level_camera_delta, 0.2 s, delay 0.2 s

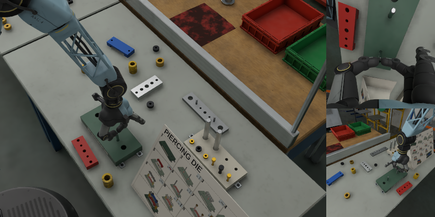R -166 1182 763, -3 100 -2, 68 4 73, 4, tips 0 -16 157, 30 102 174, 0 11 160, -30 102 174. Base. Camera 2118, 0 80 59, 100 0 0

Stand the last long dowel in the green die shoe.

R499493500503500497507t500499501i500517488m500505500r500517488
